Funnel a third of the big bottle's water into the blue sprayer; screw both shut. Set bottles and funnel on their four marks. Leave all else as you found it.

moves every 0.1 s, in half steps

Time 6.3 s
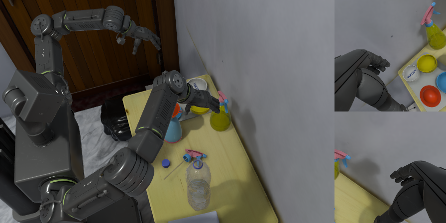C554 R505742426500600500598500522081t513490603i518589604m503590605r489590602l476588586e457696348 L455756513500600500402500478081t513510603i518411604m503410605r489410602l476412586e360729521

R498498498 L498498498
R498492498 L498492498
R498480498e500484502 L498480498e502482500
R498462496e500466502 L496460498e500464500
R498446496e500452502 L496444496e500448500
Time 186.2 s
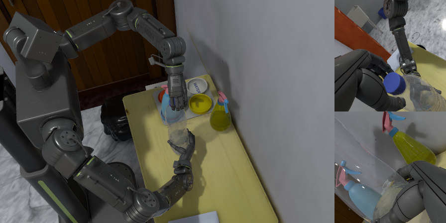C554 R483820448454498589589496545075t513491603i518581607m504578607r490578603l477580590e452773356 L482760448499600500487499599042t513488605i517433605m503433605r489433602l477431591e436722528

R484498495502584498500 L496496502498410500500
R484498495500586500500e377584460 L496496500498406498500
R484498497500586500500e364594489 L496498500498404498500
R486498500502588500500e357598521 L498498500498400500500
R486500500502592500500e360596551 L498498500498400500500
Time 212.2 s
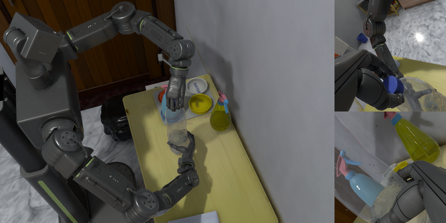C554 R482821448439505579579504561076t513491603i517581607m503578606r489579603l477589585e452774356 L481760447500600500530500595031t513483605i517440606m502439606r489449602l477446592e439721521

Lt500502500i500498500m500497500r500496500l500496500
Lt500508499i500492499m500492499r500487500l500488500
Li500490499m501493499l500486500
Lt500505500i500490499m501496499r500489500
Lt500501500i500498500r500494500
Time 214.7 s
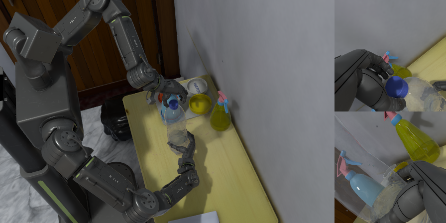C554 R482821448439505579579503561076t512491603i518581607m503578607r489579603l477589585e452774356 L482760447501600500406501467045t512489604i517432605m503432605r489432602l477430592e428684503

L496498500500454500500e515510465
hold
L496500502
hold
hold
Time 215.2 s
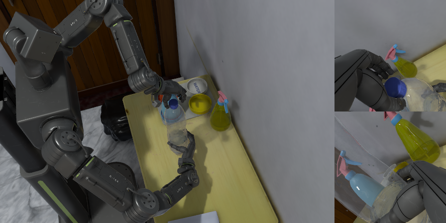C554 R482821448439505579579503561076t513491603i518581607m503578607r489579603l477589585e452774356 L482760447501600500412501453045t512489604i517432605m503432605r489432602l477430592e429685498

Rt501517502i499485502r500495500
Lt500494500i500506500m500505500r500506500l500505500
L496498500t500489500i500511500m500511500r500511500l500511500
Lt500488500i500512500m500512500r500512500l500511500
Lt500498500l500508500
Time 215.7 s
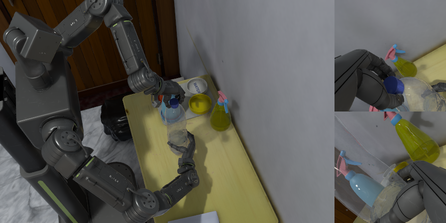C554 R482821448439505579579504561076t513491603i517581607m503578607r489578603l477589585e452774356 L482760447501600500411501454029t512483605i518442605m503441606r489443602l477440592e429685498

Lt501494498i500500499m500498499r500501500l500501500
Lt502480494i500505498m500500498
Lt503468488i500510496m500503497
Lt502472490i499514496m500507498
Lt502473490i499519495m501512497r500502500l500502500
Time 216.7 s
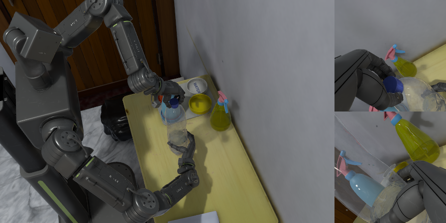C554 R482821448439505579579504561076t513491603i517581607m503578607r489578603l477589585e452774356 L482760447501600500411501454027t513480604i518442605m503440605r489445602l477443592e429685498

hold
hold
hold
hold
L496498502500502500500
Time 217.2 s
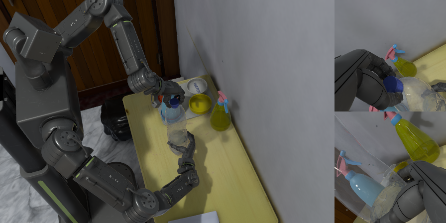C554 R482821448439505579579504561076t513491603i517581607m503578607r489578603l477589585e452774356 L482760447501600500411501454026t513480604i518442605m503440605r489445602l477443592e429685498

L496498502500508500500
L496498500500518500500
L496500500500530500500
L496500502500540500500
L498500502500544500500
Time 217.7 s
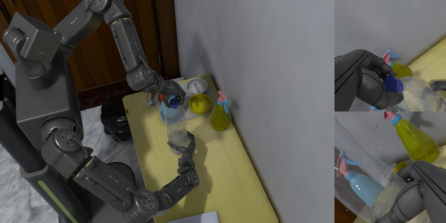C554 R482821448439505579579504561076t513491603i517581607m503578607r489578603l477589585e452774356 L482760446501600500404501471026t513480604i518442605m503440605r489445602l477443592e429685502

L498498502500546500500
L496498500500546500500t500480494m501507498e495510542
L496500500500548500500t501477492i499513496m501508497
L496500502498548500500t500480494i499511497m501507498
L496500502498550500500e496516544
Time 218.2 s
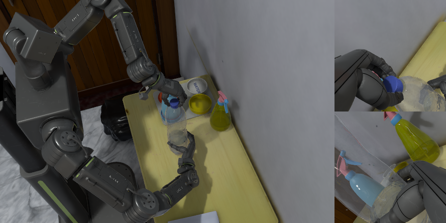C554 R482821448439505579579504561076t513491603i517581607m503578607r489578603l477589585e452774356 L482760446500600500400500506026t513480604i518442605m503440605r489445602l477443592e428687511

L496498502498550500500t500477492i499513496m501508497
L496498502500550500500t501474491i499515496m501509497
L496500502500548500500t502471489i499516495m501510497
L498500502500548498500t501479493i499512496m501508497
Rt498517502i501485502 L498500502498546498500
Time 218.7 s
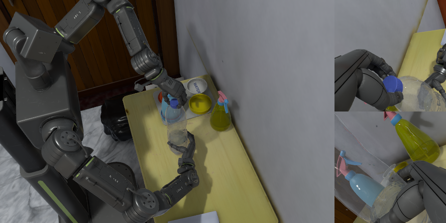C554 R482821448439505579579504561076t513491603i517581607m503578607r489578603l477589585e452774356 L482760446501600500409501542026t514479604i518442605m503440605r489445602l477443592e428692520

L496500502498546500500t501476492i498514496m501509497
L496498502500546500500t500473490i499516495m501510497
L496500500500548500500t500472489i499517495e505534524
L498500502500548500500
L496500502500550500500t498473490
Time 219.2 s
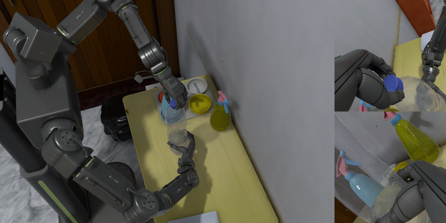C554 R482821448439505579579504561075t513491603i517580607m503578607r489578603l477589585e452774356 L481760446500600500429500571026t517478604i518441605m504440605r489445602l477443592e428698526

L496500502500550500500
L496500502500550500500
L496500500498550500500t495473489
L496500502498550500500
L496500502500552500500
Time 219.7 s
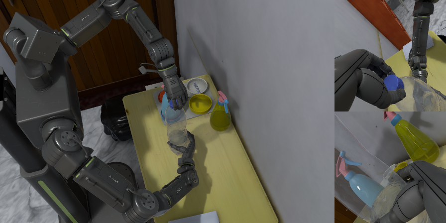C554 R482821448440505579580503560075t513491603i517580607m503578607r489579603l477589585e452774356 L481760446500600499459501591025t520478604i517441605m503441605r489445602l477443592e431710530

L496500502500546500500t492474489i500518494e516538495
L496500500500536500500t489474490
L496500500500526498500t486474490
L496500500500520500500
L496498500500518500500t484475490
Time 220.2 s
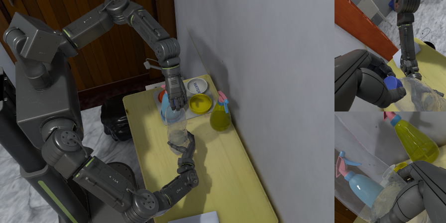C554 R483821448440505580580504560076t513491603i517581607m503578607r489579603l477589585e451774356 L481760446499600499480501598022t520476604i518443605m503441605r489445602l477443592e434715529

L498500502500518500500
L498500502500518500500t485476490m502511496
L496500502500518500500
R498496500500500500500 L496498502500500500500
Lt489478490i499508497m501513495r501506498
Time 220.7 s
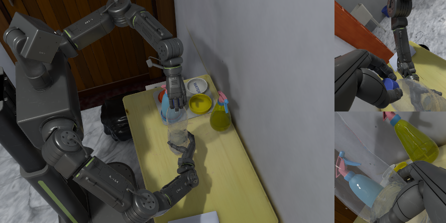C554 R483821448440505580580504560076t514491603i517581607m503578607r489578603l477589585e452774356 L481760447499600499487501599018t515475603i518448603m504440605r488444603l477443592e435718528

hold
hold
L498500500r502507498
Lt494480492i500507498m500511496
Lt495491497i500503499m500505498r501503499
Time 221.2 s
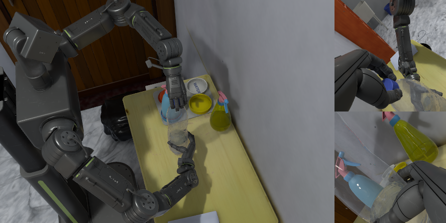C554 R483821448440505580580504560076t514491603i517581607m503578607r489578603l477589585e451774355 L481760447499600499485501599019t514475603i518448603m504440605r488444603l477443592e434717528

Lt499500500i500499500m500499500r500499500
Lt499501500l500499500
Lt499501500i500499500m501498500r500498500l500498500
Lt499502500i500498500m500498500r500497500l500496500
Rt496517502i501485502m501492499r500494501 Lt498504500i500496500m500496500r500495500l500495500
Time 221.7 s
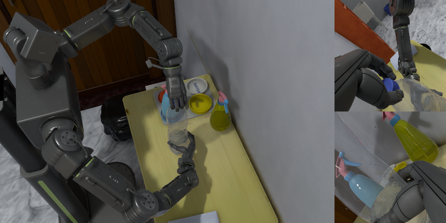C554 R483820448440505580580504560076t514491603i517581607m503578607r489578603l477589585e452774356 L481760447499600499486501599024t516478604i518445604m504437605r488441603l477441592e434717528

Lt497513500i500487501m500491500r500486499l500490500
Lt497519500i499479501m500487500r501487500l500486500
Rr500495500 Lt498514500i499477500m500491500r501488500
Lt499507500i500490500m499497500
Li500500501r501498500l500497499
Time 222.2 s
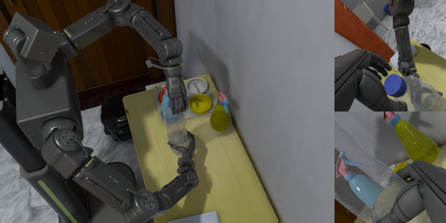C554 R483820448440505580580504560076t511491603i518580607m503578606r489579603l477589585e452774356 L481760447499600499486501599058t512495604i517422605m504426605r489426603l477426592e434717528

Lt500500501
hold
Li500502500
hold
Rt500517502i500486502
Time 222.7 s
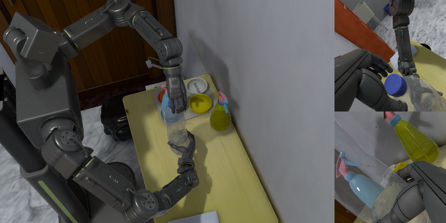C554 R483820448440505580580504560076t511491603i518580607m503578606r489579603l477589585e452774356 L481760447499600499486501599056t512495605i517427606m503426605r490426603l477424591e434717528

hold
Lm500501500l500502501
L496498500500492500500r500504500l500504501
L494498500500480498500t501490500i500504500m500503500
Rt501517502 L494496500500460498500t500498500i500502500m500503500r500502500
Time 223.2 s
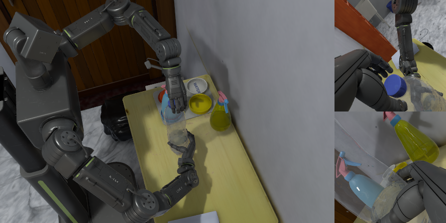C554 R483820448440505580580504560076t511491603i518581607m503578606r489579603l477589585e452774356 L481760446500600499479501598050t513491605i517428606m503428605r490429603l477428592e434716529

L492496498502438498500t500494500i500503500r500501500e478438505
L494496498502420500500t500501500i501500500m500501500l500499500e472414493
L494496498500410500500t500494500i500503500m500502500l500500499
L496498500498404500500t500502500i500501500m500501500
L498498500498404500500l500500499
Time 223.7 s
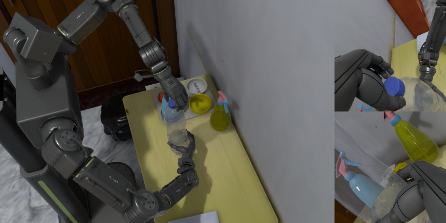C554 R483820448440505580580504560076t512491603i518581607m503578606r489579603l477589585e452774356 L481760446500600500426500568045t513488605i517431606m503431605r490429603l477428592e428699527

L498498500498404500500l499500500
L498498500500408498500l500500501e494440430
L498496500500424498500
Rt502517502i499485502 L498498500500444498500l500501500
L498498500500466500500
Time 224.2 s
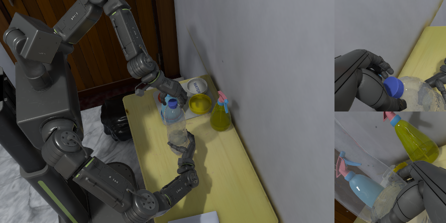C554 R483820448440505580580504560076t512491603i517581607m503578606r489579603l477589585e452774356 L481760446500600500401500517048t512491605i517431606m503431605r490429603l477429592e426687514

hold
L498498502500494500500
hold
hold
L498498502i500501500m500501500r500501500l500501500
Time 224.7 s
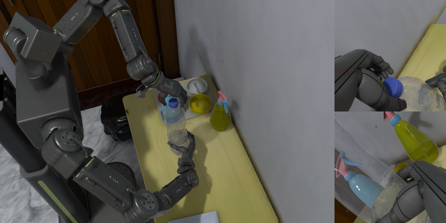C554 R483820448440505580580504560076t512491603i517581607m503578606r489579603l477589585e452774356 L481760446500600500401500512048t512491605i517431606m503431605r490429603l477429592e427686512

L498500504t500494500i500507500m500507500r500506500l500507500
L500500506t500489500i500512500m500512500r500512500l500512500
L500500506i500512500m500512500r500512500l500512500
Lt500489500i500513500m500512500r500513499l500512500
Lt500499500i500504500m500501500r500506499l500505500
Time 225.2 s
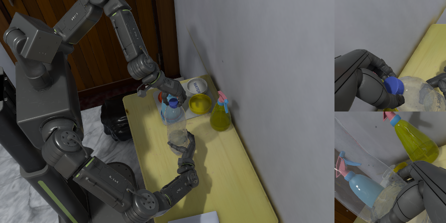C554 R483820448440505580580504560076t512491603i517581607m503578606r488579603l477589585e452774356 L482760447500600500401500513029t512484605i518443606m503442606r490444602l476444592e427687513

L496498502t501485496i500507498m500503498r500505500l500503500
Lt503470489i500512495m501506497
Lt504460482i499519492m501510495
L496498502498502500500t504464484m501512495
L496498502498506500500t504465484i498524491m501515494r500502500l500503500
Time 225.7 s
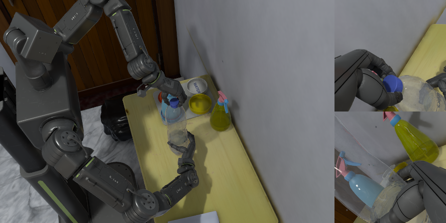C554 R483820448440505580580504560076t513491603i517581607m503578606r488578603l477589585e452774356 L481760447500600500401500513026t513479604i518441606m503439605r490448602l477445592e427687513

L496498502500512500500t504466485m501516495
L498498502500518500500
L498498502500526500500
L496498502500528500500t504465484r500504498e499510520
Rt499517502r501494500 L496498502500530500500t502468486i502522492m500514495r500503499
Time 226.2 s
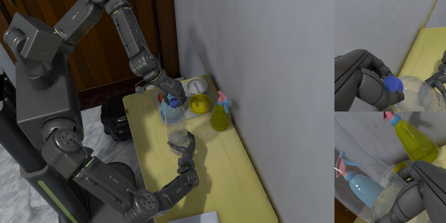C554 R483820448440505580580504560076t513491603i517581607m503578606r488578603l477589585e452774356 L481760447500600500404500529026t515480604i514442605m503441606r490451602l477448592e427688517

L496498502500528500500t499475491i503518494m500511496
L496498500500528500500
L496498502500528500500t497471489i501520493
L496498502500528500500t495468486i499522492m502511496r500499500
L496498502498526500500t495464484i499523492m502512496
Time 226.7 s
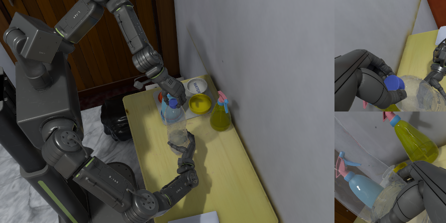C554 R483820448440505580580504560076t512491603i517581607m503578606r489578603l477589585e451774356 L481760447500600500412500548025t520480604i516442605m503443605r490452601l477448592e427691521

L496498502498522500500t493465484i500524491
L496498500m501511496r500501500
L498498500500508498500t491466484r500502499
hold
Lt490466484i497522491m502512495r501500500
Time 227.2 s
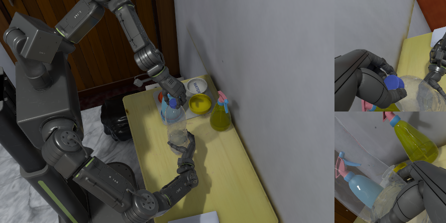C554 R483820448441505580580504559076t512491603i517581607m503578606r489578603l477589585e451774355 L482760447500600500416501554023t521478604i520443606m502443605r490453601l477448592e427693523

hold
Lt489466484
Lt488466484m502513495r500501500
L494498502
hold
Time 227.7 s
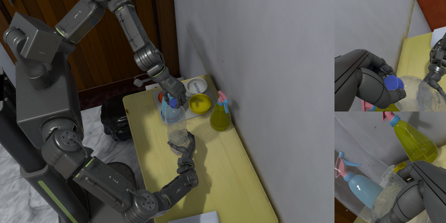C554 R483820448441505580580504559076t513491603i517581607m503578606r489578603l477589585e451774355 L481760447500600500416501554024t519478604i519443606m502443605r490453601l477448592e427693523

Lt488466484r500499500
R498496500500500500500 L496498500500500500500
hold
Lr500502499
hold
